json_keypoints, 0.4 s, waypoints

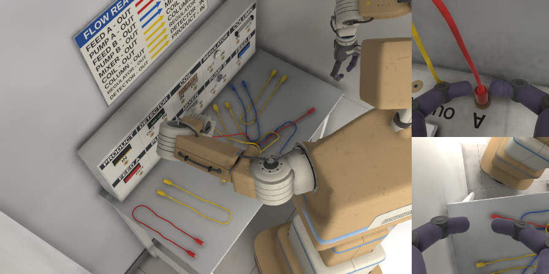R 405 -148 231, -19 -9 -98, -42 91 0, 22, tips 0 -20 130, 0 19 130. L 510 379 31, 56 10 -82, -53 81 -26, 18, tips 0 18 130, 0 -17 131. Base. Camera -323 472 1390, 50 -8 -86, -31 -95 -9
{"right": {"points": [427.9, -137.5, 348.1, 414.1, -167.2, 230.7, 396.1, -128.8, 230.8], "thumb": [0.0, -19.7, 129.9], "index": [0.0, 19.3, 130.2]}, "left": {"points": [442.8, 367.2, 129.9, 499.5, 394.4, 26.0, 519.7, 363.6, 35.9], "thumb": [0.0, 18.1, 130.1], "index": [0.0, -16.7, 130.8]}, "base": [0.0, 0.0, 0.000]}

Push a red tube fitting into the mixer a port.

{"right": {"points": [428.0, -137.5, 348.1, 414.2, -167.3, 230.7, 396.1, -128.5, 230.8], "thumb": [0.0, -19.6, 129.8], "index": [0.0, 19.9, 130.0]}, "left": {"points": [443.5, 367.3, 128.6, 500.3, 394.0, 24.6, 520.1, 363.8, 34.4], "thumb": [0.0, 18.0, 130.1], "index": [0.0, -16.6, 130.8]}}
